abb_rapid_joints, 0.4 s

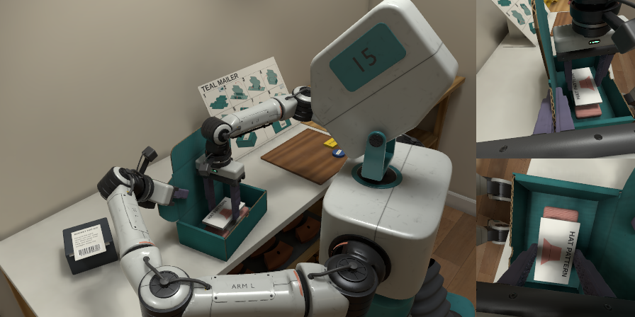R joints 105 12 -94 80 -75 92 -21, 473 -13 864, -1 0 -100, 100 0 -1, 69. L joints 96 40 -84 75 -45 70 -58, 551 65 952, 0 -79 -62, -100 0 0, 3. Torso joints 204. Base. Camera -58 747 1606, 45 -72 -52, -86 -50 -5
T_ROB_R: MoveAbsJ [105.2,11.6,-93.9,80.4,-75.0,92.1,-21.2], vmax, fine, tool0;
T_ROB_R: g_MoveTo 68.9;
T_ROB_L: MoveAbsJ [96.1,39.9,-84.5,75.1,-44.9,69.9,-58.5], vmax, fine, tool0;
T_ROB_L: g_MoveTo 2.5;
Set_torso [204.0];
Set_base [0.0,0.0,0.0];

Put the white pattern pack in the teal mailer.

T_ROB_R: MoveAbsJ [103.5,12.2,-95.0,82.2,-76.8,89.7,-20.4], vmax, fine, tool0;
T_ROB_R: g_MoveTo 81.9;
T_ROB_L: MoveAbsJ [96.1,39.8,-84.5,75.0,-44.9,70.0,-58.5], vmax, fine, tool0;
T_ROB_L: g_MoveTo 0.4;
